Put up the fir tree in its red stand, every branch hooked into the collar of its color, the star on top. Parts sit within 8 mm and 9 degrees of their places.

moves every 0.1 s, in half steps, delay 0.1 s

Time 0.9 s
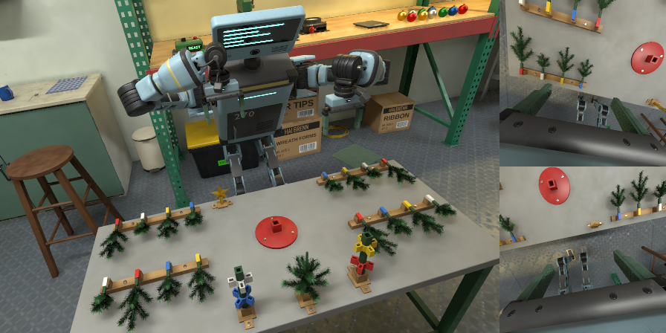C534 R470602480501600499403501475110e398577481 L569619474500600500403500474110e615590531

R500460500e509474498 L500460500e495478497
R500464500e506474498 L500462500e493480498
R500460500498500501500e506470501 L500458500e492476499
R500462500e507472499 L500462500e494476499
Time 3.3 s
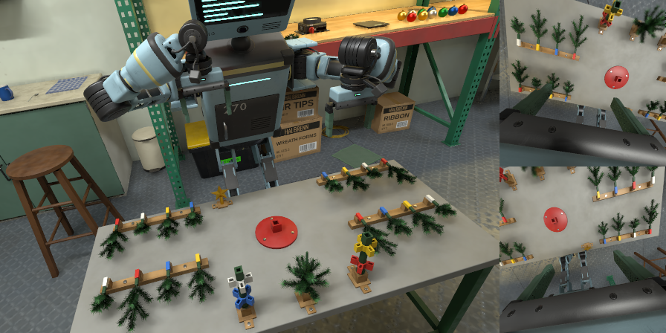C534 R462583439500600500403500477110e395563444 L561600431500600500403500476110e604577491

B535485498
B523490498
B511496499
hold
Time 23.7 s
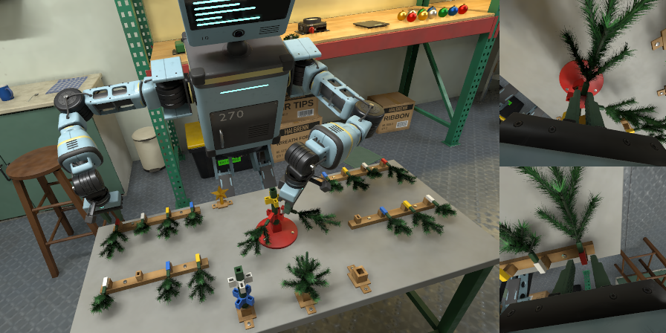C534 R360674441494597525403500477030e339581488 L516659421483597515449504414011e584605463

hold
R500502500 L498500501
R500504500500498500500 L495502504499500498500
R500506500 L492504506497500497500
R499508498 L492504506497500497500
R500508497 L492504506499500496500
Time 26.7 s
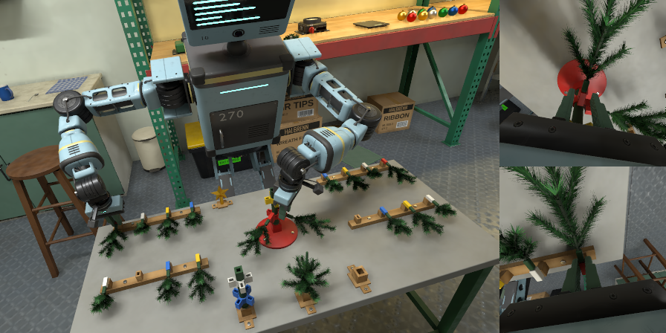C534 R360678441493597524403499476011e340582486 L513664423488599512449504414030e582606463

R521450488 L526466513500502500500
R542446479500498500500 L551470528500506500500
R571448473500486500500 L580482548501512502500e575484547
R593456475500472500500 L599496561501518502500e588488567
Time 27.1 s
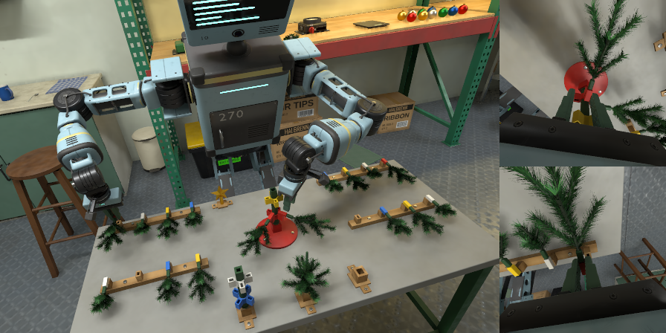C534 R364668438493597524403499476011e339581487 L519657426488599512447504415030e588603466

R607468485500462500500 L604504570501520502500e590492582
R608476497502456499500 L603506576503520503500e583492589
R607482508500454497500 L603506576503520503500e577488597
R606486516499454498500 L602508577501520502500e568484602
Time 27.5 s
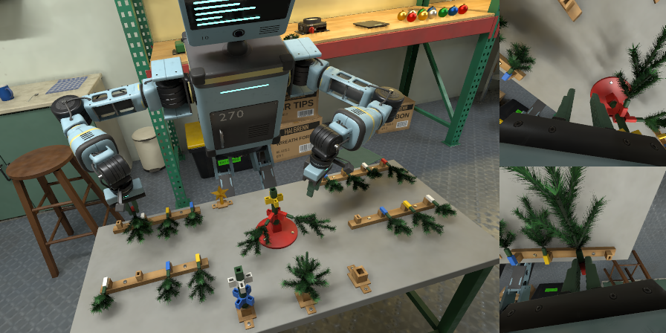C534 R387660434487597522413500451011e343584475 L542657441487598514435503424030e608601483

R607490521499452498500 L600508578501520502500e559480604
R606494525500452497500e550516416 L600508578501520502500e550476609
R605496528500454497500 L600508578504522502500e541472611
R604496529499454498500 L599506580504522502500
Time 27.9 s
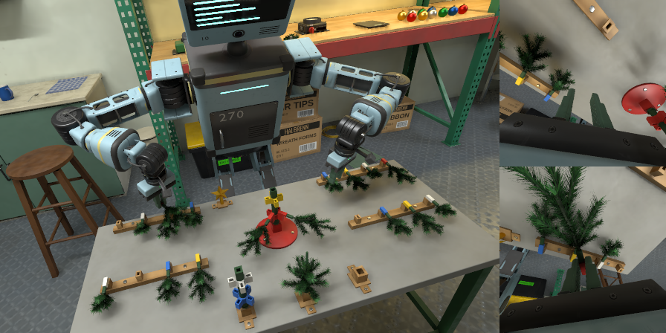C534 R411658438481597515437500423011e352587457 L564659458488598516424502435030e622596507

R603498532502452499500 L599508580501520502500
R603498532502452499500 L600508578501520502500
R605498531500452497500 L600508578503522500500
R604500529500452497500e619518431 L599510580504522502500
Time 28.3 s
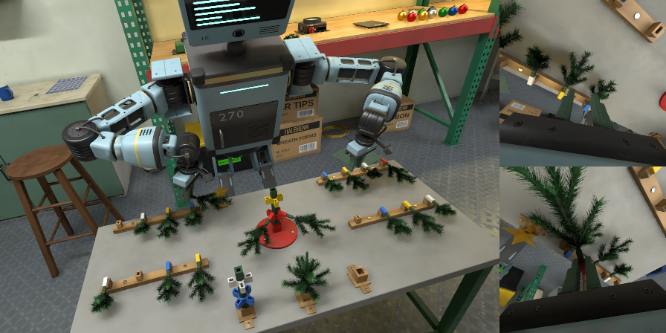C534 R434657444477597508468500405011e371592438 L587660475489597519415501447030e627589532

R604500526500452497500e628512442 L597514578503520503500
R606500525500452497500 L599516577501520502500
R606500519500450497500 L599520574503522500500
R605500515502448499500 L597528571503522500500
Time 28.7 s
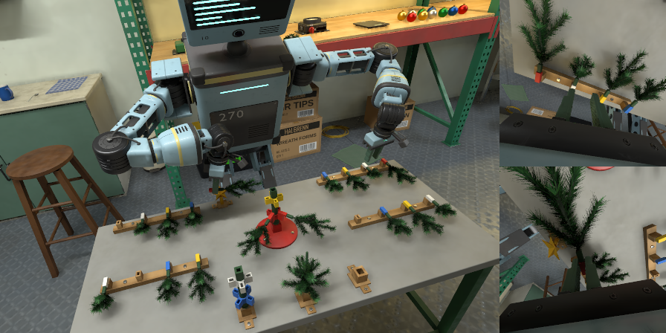C534 R457657450477597499505501400011e398596424 L609663493491597522408500461030e625581551

R607498508502448499500 L581534558501518502500
R607498501500448497500 L561538543501514502500
R605498489500448497500e595486503 L536536525
R603498481500448497500e585482506 L516528510502504499500
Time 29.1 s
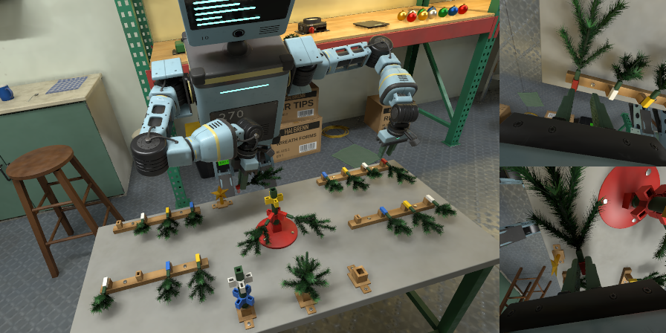C534 R481657452479597491544501410011e425597421 L627670506493597525403499474030e624577557

R598498469500448497500e572482509 L504514502
R592498458502450496500
R576500454500456497500
R556502454500464497500
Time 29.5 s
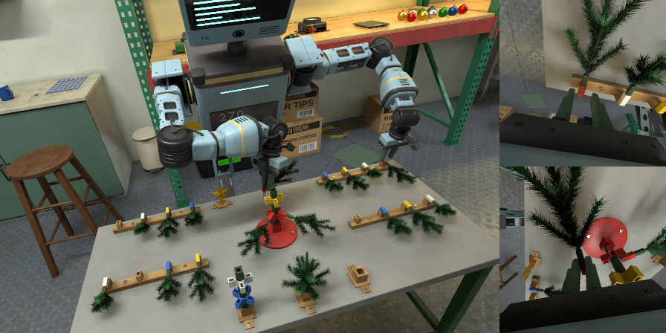C534 R503656445485598485575502434011e442593423 L629674507494596526403500476030e624578556

R535506464502480499500 L500500500
R519508476
R508506488
R502502496499500498500
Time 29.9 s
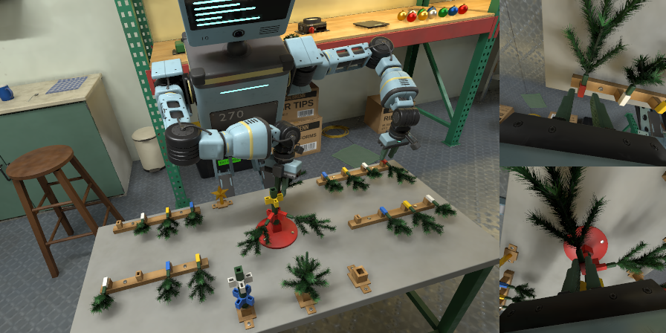C534 R512657437488598484585502448011e446592424 L629674507494596526403500476030e624578556

hold
hold
hold
R497502497 L500504500
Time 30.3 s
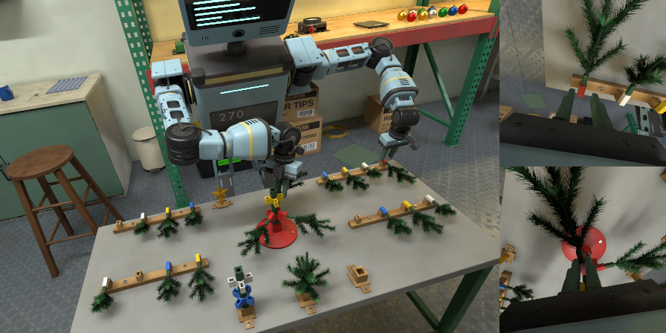C534 R512658436488598483585501448011e446592424 L629674507494596526403500476030e624578556

R495504494502500499500 L502506499
R494504492 L502508499
R495504491 L500508500
R495504491500500497500 L500508500
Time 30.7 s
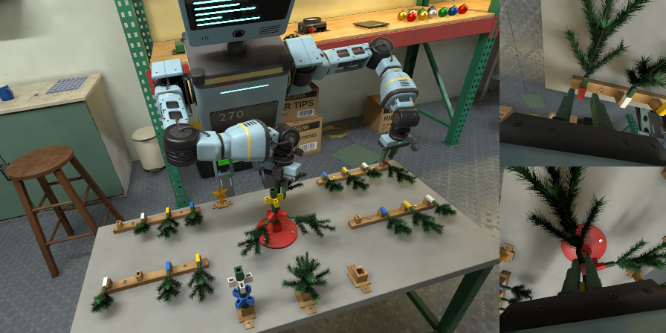C534 R511658435489598484585501448011e444593424 L629675507494596526403500476030e624578556

R494504492 L502506499
R494506492502500499500 L502506499
R496508495 L500508500497500500500
R499510498 L500508500
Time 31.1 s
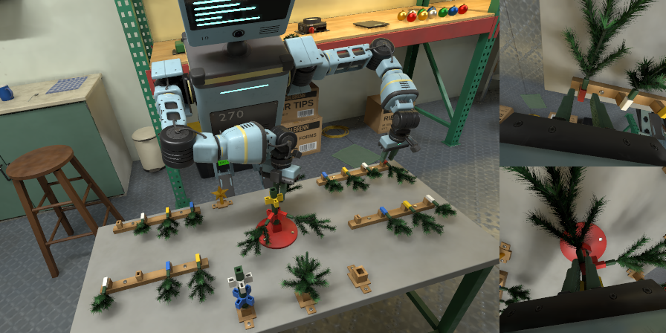C534 R510660433490598484585500448011e442593423 L629677507494596526403500476030e624579555

R500510500 L500508500
R501512502 L500508500
R501512502 L500508500
R500510500 L500508500
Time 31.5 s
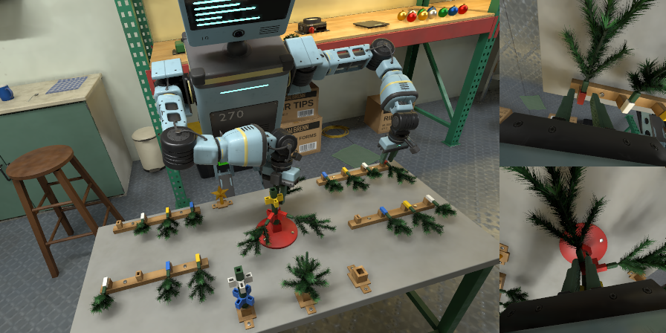C534 R510662433490598484585500448011e442595423 L629679507494597525403500476030e624579555

R500510500 L500508500
R500512500 L500508500
R500512500
R500510500
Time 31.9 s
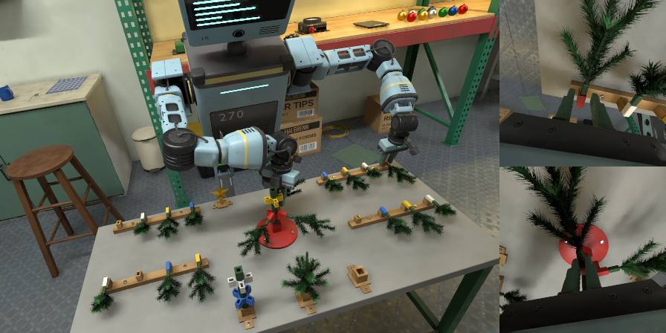C534 R510665433490598484585500448011e442596424 L629680507494597525403500476030e625580554

R500506500
hold
hold
R500500500500502500519 L500500500501500502470
hold
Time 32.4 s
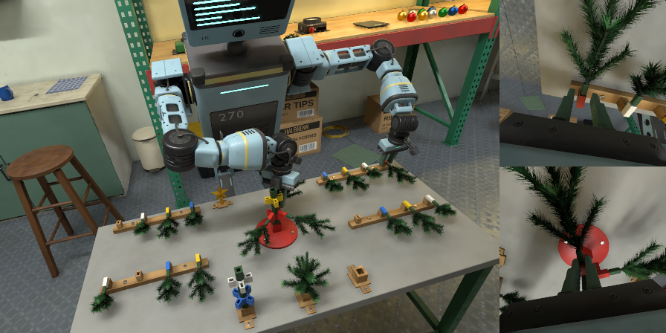C534 R510666433490598484585500448011e442597424 L629680507494597525403500476030e625580554

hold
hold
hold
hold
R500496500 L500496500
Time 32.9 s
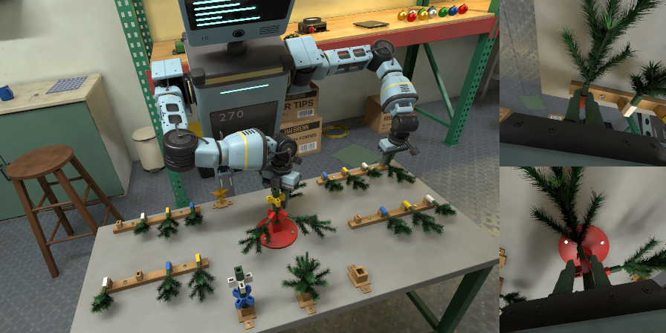C534 R510666433490598484585500447030e442597424 L629680507493597525403499476011e625580554

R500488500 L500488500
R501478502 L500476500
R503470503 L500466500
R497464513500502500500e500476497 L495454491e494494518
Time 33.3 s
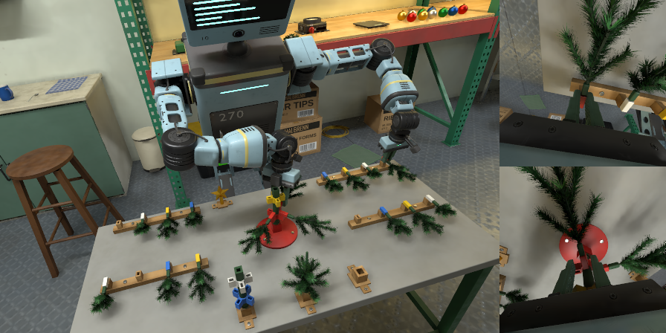C534 R510662434490598484585500447030e442596424 L629677507493597525403499476011e624579555

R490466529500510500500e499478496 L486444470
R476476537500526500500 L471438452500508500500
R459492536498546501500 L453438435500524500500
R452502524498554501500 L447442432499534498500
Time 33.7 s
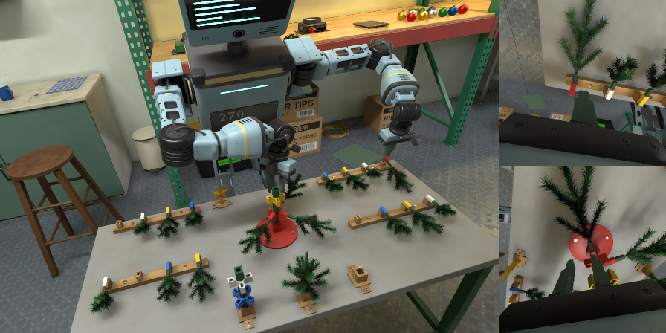C534 R507656440488598486577500436030e442592423 L624664499494597525402499481000e624579556

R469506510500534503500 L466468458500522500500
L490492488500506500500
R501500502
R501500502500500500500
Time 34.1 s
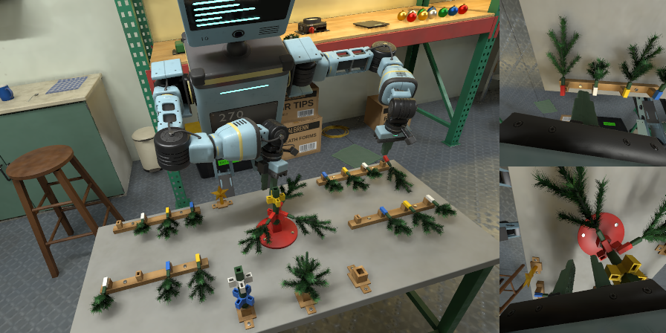C534 R501657442485598488562500421030e439594422 L618658491498597525400500494000e625581551

hold
hold
L509506505507496502528
L520514512512492506500
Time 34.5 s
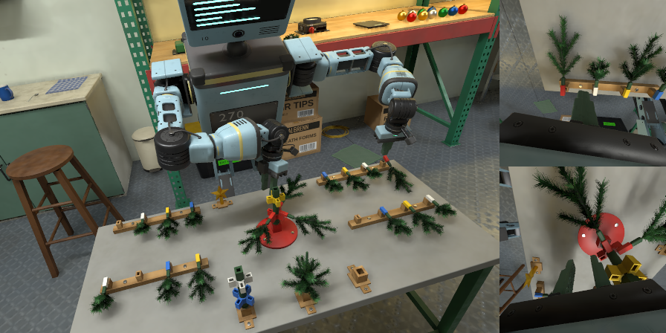C534 R501657442485598488562500421030e439594422 L619658492498597526400500493000e625581551

L535524521523486509500
L551532528531482513500
L551534528533482515500
L543530524527484514500
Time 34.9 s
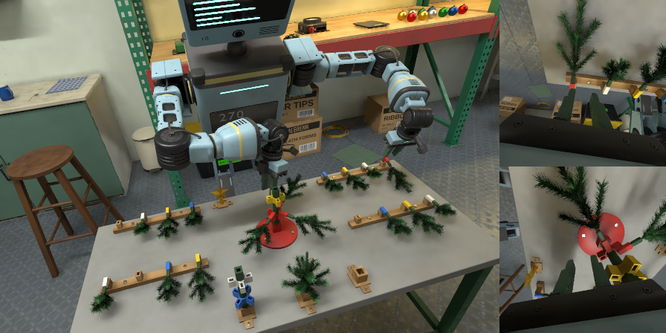C534 R501657442485598488562500421030e439594422 L628664497487589543402494482028e626584545

L524526519519488510500
L507520515509494505500
L499510508
hold
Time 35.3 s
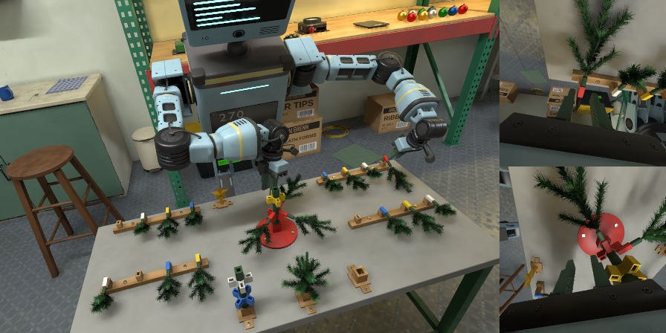C534 R501657442485598488562500421030e439594422 L632669501477582552404490473028e627588538

L500500500
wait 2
L500504503502500499500
L497508505502502499500
L495508507500502497500
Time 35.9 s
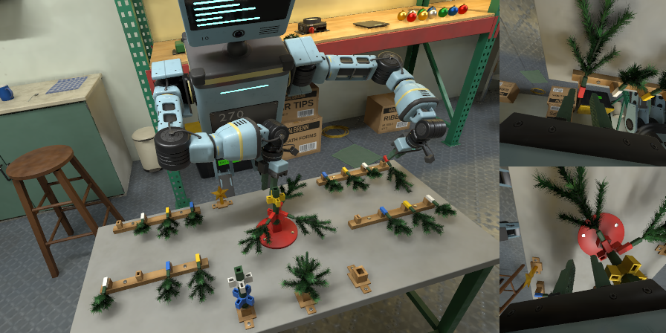C534 R501657442485598488562500421030e439594422 L632670501478582552404491474028e627589539

L498508507
L498510507499502498500
L498510507
L498508507500502497500
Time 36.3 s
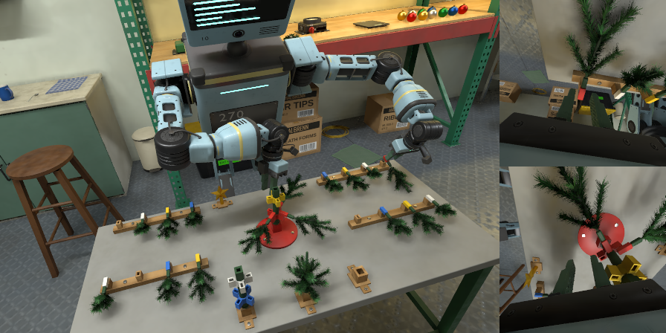C534 R501657442485598488562500421030e439594422 L631672502480583552403492475028e627588539

L497508505
L497508505502502499500
L498510507
L497510505
